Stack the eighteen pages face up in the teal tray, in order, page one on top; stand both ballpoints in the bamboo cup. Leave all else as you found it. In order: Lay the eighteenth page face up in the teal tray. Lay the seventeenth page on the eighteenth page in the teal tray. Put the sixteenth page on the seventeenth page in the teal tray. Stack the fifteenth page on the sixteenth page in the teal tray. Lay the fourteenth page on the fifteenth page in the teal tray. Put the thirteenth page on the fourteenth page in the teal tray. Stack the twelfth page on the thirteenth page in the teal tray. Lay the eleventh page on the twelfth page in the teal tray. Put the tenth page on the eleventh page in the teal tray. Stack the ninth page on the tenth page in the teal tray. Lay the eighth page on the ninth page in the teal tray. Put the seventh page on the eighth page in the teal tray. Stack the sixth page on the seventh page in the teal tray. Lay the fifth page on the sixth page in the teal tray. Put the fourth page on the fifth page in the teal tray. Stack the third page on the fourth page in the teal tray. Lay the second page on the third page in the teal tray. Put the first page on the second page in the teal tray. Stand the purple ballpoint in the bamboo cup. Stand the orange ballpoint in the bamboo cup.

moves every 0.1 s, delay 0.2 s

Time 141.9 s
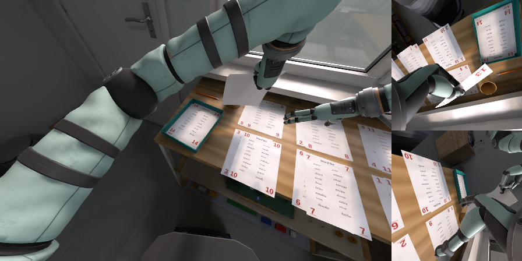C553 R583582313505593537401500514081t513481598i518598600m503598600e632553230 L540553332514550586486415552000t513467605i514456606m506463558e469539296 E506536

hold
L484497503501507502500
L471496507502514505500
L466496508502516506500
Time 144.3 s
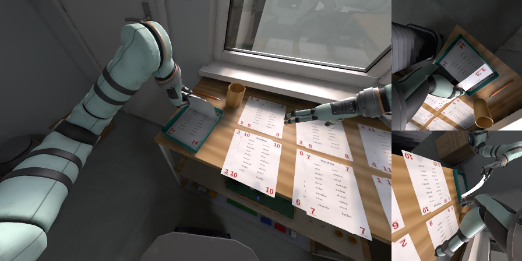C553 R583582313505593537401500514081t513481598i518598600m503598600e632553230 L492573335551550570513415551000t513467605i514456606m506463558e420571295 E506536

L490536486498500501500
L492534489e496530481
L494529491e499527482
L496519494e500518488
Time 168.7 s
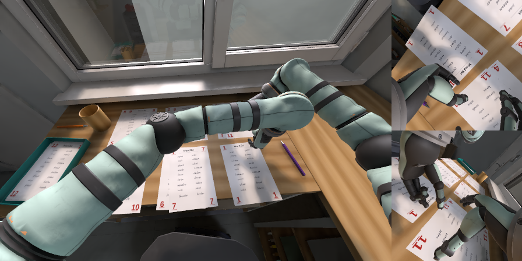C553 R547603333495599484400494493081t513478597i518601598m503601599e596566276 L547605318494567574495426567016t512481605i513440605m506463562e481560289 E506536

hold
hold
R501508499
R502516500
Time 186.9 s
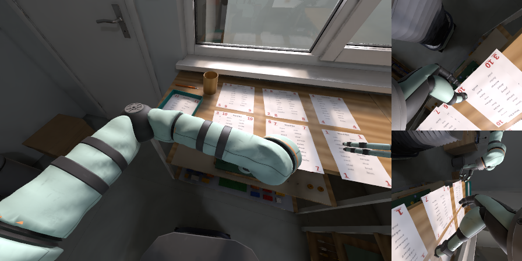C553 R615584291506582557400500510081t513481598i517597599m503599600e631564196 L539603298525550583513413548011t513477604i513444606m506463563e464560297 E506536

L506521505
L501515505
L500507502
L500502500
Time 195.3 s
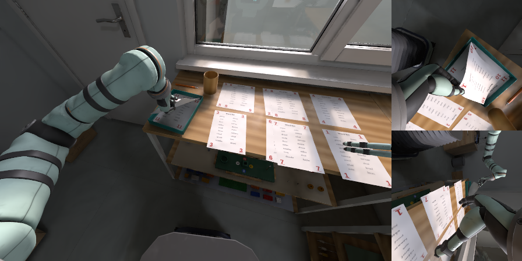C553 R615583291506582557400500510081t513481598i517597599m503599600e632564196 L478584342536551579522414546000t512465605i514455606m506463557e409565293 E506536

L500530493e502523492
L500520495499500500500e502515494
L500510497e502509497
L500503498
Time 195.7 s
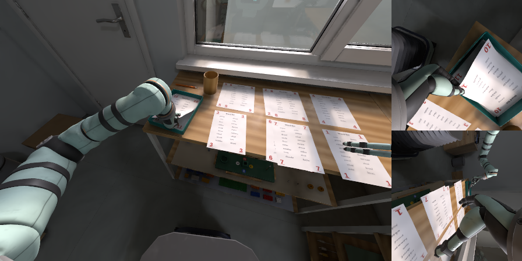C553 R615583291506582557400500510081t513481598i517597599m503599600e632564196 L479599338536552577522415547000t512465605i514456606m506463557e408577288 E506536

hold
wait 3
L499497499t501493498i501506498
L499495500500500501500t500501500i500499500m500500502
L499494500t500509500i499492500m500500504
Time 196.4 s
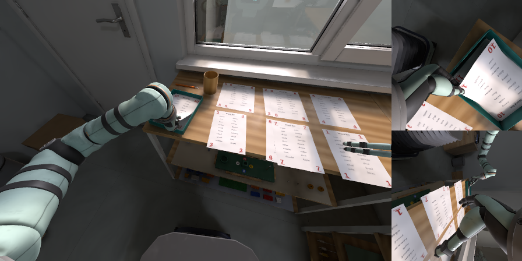C553 R615583291506582557400500510081t513481598i517597599m503599600e632564196 L480601338536552577522415548000t512465605i514456606m506463557e408579288 E506536

L499495499t500512499i499489499m500500505
L498495495t501512498i499489499
L496496490t500507499i499494500
L494496488
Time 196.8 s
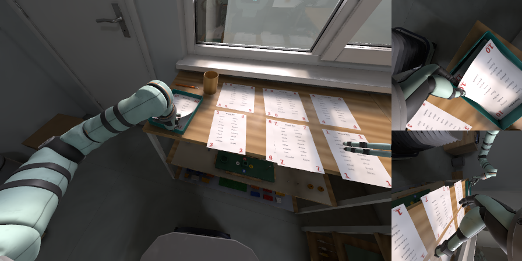C553 R615583291506582557400500510081t513481598i517597599m503599600e632564196 L479599338535553577523415548001t512470605i513450606m506463561e408578288 E506536

L494494489
L496486492
L498477496
L499471498
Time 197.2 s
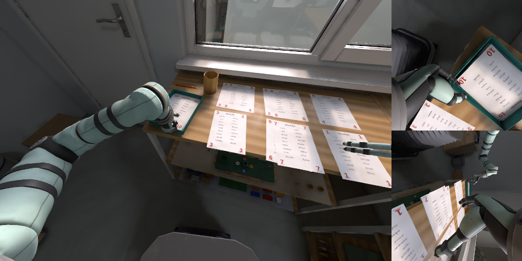C553 R615583291506582557400500510081t513481598i517597599m503599600e632564196 L478598333535553577522415548011t512477604i512444606m506463563e405576287 E506536

L499468498
L499468498
L499470499e503481506
L499479500
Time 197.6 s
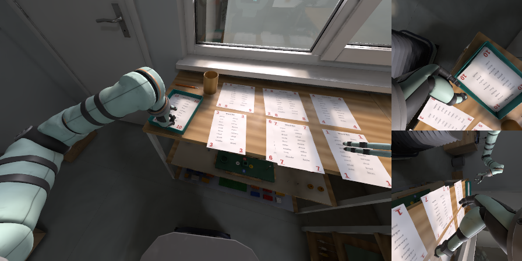C553 R615583291506582557400500510081t513481598i517597599m503599600e632564196 L477586332535553577522415548011t512477604i512444606m506463563e405566290 E506536

L499488500
L499494499
hold
hold
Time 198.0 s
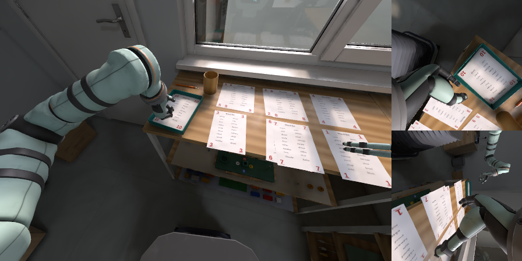C553 R615583291506582557400500510081t513481598i517597599m503599600e632564196 L477578332535553577523415548011t512477604i512444606m506463563e405560292 E506536

hold
B505494502
B513483506
B522471511
B530463514
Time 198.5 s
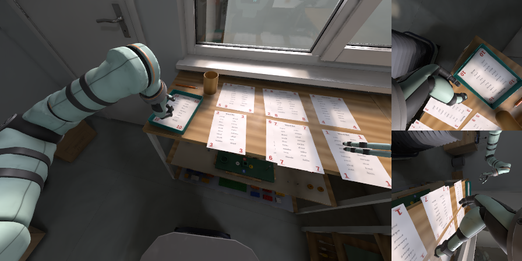C553 R615583291506582557400500510081t513481598i517597599m503599600e633564197 L478577332535553577522415548011t512477604i512444606m506463563e406560293 E506536

B534458516
B536455516
B534457516
B530462514
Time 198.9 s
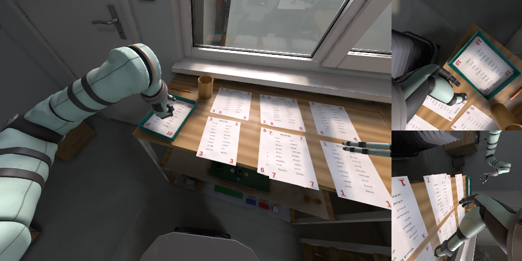C553 R615584291506582557400500510081t513481598i517597599m503599600e632564196 L477578333535553577523415548011t512477604i512444606m506463563e405560292 E506536

B524470511
B516480507
hold
hold
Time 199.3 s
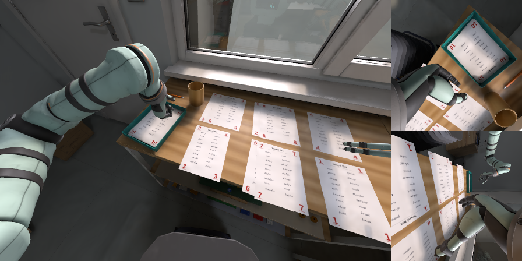C553 R614584290506582557400500510081t513481598i517597599m503599600e630564195 L477577332535553577523415548011t512477604i512444606m506463563e403559291 E506536

hold
hold
hold
hold
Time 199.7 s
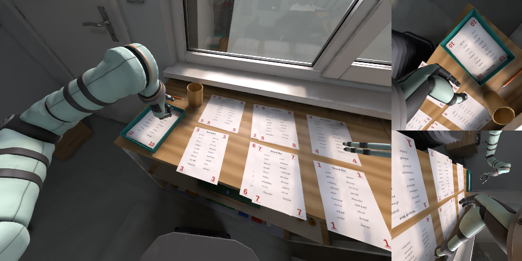C553 R615583291506582557400501510081t513481598i517597599m503599600e632564196 L477577332535553577522415548011t512477604i512444606m506463563e405559292 E506536

hold
hold
hold
hold
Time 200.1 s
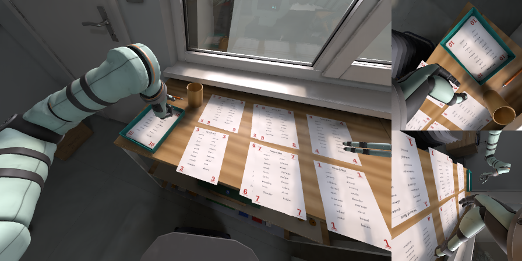C553 R615583291506582557400500510081t513481598i517597599m503599600e631564196 L477577332535553577523415548011t512477604i512444606m506463563e405559292 E506536

R480501512495502502500t500498499i500503498m500502498 L518506497498499501500t500502500i500498500
R461503524491503503500t498498499 L537514493496499501500t500504500i500496500
R455504528489503503500 L543517493495499502500
R454503528489504504500t500499499 L542516492495499502500
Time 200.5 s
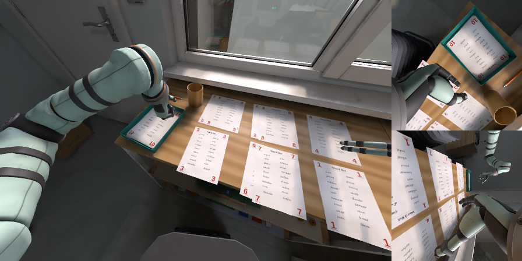C553 R612584293505584554401499511081t513480598i517598599m503599600e633562199 L481579332534554577523416549011t512478604i512444606m506463563e408559294 E506536

R456502526490504504500e499479545 L540515491496499501500e542508509
R457502524490504504500e496507548 L539515491496499501500e542510506
R456503526490504504500e492523553 L540515492496499501500e542508504
R454503528490504504500 L540516493496498501500e542508502
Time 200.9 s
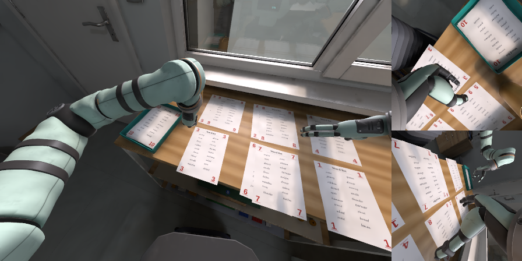C553 R592587305504592539402497517081t512479597i518600598m503601598e634549216 L500587328531561573524420556017t512481604i512440606m506463563e426561299 E506536

R453503528490504504500 L535518497497499501500
R452503528490503504500 L527521501497500500500
R452502528490503504500 L516522505
R452503528490504504500 L508521508
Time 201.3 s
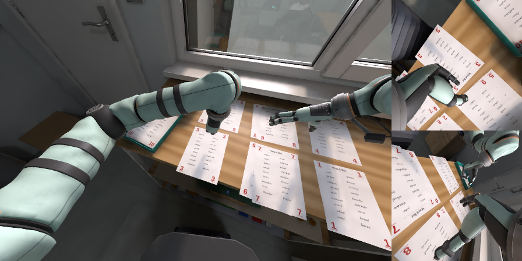C553 R573589316500597523403495524081t513478597i518600598m503601598e628558239 L517595326527566570525425561017t512481604i512440606m506463563e444563300 E506536

R453504528489504504500 L503515507
R454504527489504504500 L501508504500500500500
R454504527490504504500 L500502501
R455505526491504504500
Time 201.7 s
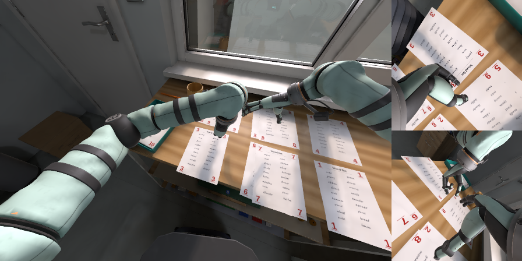C553 R553592329495600506405494530081t513478597i518600598m503601598e615563261 L522604329528567569525426562017t512481604i512440606m506463563e450570298 E506536

R461511522492503503500
R468517517494503502500
R478522511497502501500
R486524505
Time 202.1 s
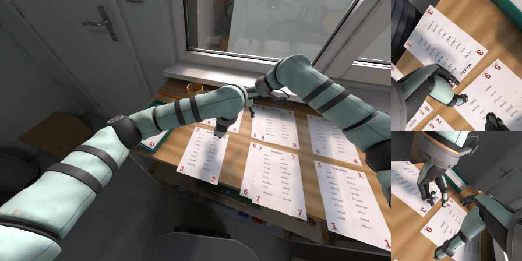C553 R535596340490599490407494536081t513478597i518600598m503601598e598565275 L523605330527567569525426562017t512481604i512440606m506463563e450570298 E506536

R492518502
R496510500
hold
R499500499
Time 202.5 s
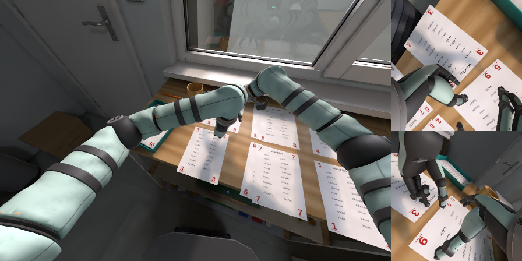C553 R528606343489599487407494537081t513478597i518600598m503601598e590569278 L523605329528567569525426562017t512481604i512440606m506463563e450570297 E506536

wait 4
L500498499
R500498498
L500498499
hold
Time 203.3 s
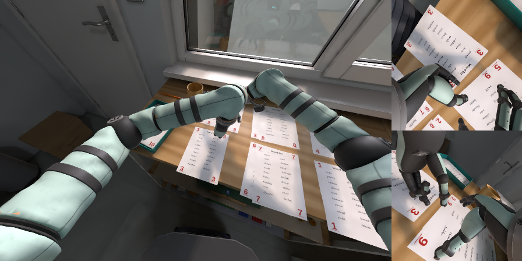C553 R528607343489599488408494538081t513478597i518600598m503601598e590570278 L523605330528567569525426562017t512481604i512440606m506463563e450570298 E506536

hold
R500507500
R500515501499501501500
R499513500
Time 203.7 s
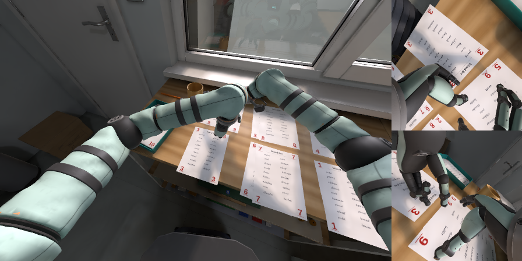C553 R528608343489599488407494538081t513478597i518600598m503601598e590570278 L523605330528567569525426562017t512481604i512440606m506463563e451570298 E506536

R500507499
R503502497
R505499496
R506499496
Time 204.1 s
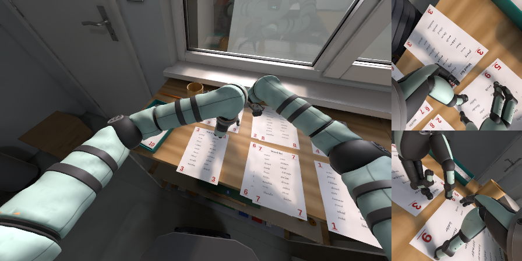C553 R528613344488598487408494538081t513478597i518600598m503601598e589573278 L523605329528567569525426562017t512481604i512440606m506463563e451570297 E506536

R505499497
R502499498500499498500
R500500498499499497500
R499501499499500497500
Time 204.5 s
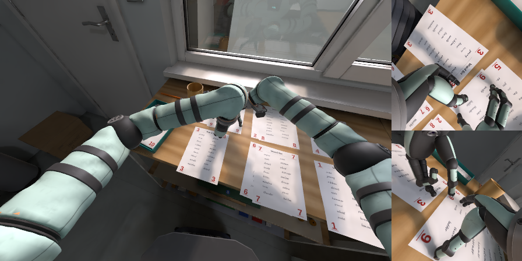C553 R531613343488598487408494538081t513478597i518600598m503601598e591574277 L523605330528567569525426562017t512481604i512440606m506463563e451570298 E506536

R499501499499500497500t500501501i500498501m500499501
R498500499t500503501i500497501m500499500
Rt500507503i500495502m500498501
R497500499t500509504i500494503m500497502
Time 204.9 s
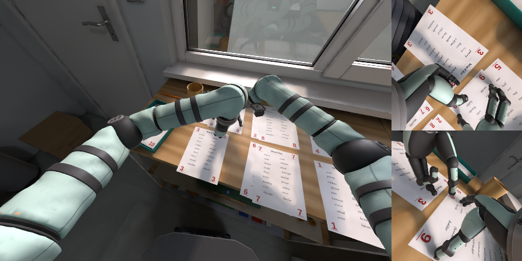C553 R531614343493599486407499538081t513479597i517600598m503601598e590573278 L523605330528567569525426562017t512481604i512440606m506463563e451570298 E506536

R497499499m500497501
R497500500t500507503
R497500500t500506502i500498501m500497501
Rt499506502
